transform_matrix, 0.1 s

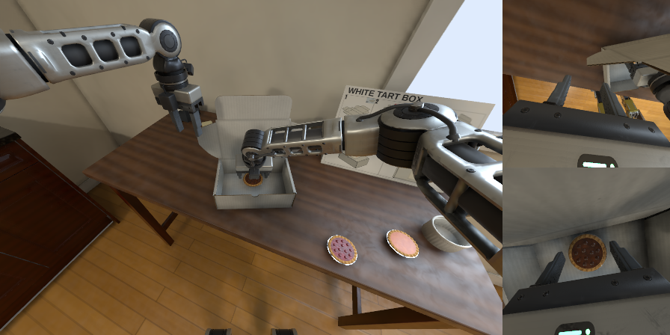R 528 -7 36, 34 1 -94, 3 -100 0, 84. L 538 181 225, 0 0 -100, -38 -93 0, 55. Base. Head 0 46. Camera 121 0 494, 70 0 -72, 0 -100 0
right matrix: 0.939 0.025 0.343 0.528 0.023 -1.000 0.012 -0.007 0.343 -0.003 -0.939 0.036; gripper: 0.084
left matrix: 0.925 -0.379 -0.003 0.538 -0.379 -0.925 -0.004 0.181 -0.001 0.005 -1.000 0.225; gripper: 0.055
base: 0.000 0.000 0.000
head: 0.000 0.799

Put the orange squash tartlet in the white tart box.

right matrix: 0.939 0.026 0.342 0.528 0.024 -1.000 0.011 -0.007 0.342 -0.002 -0.940 0.079
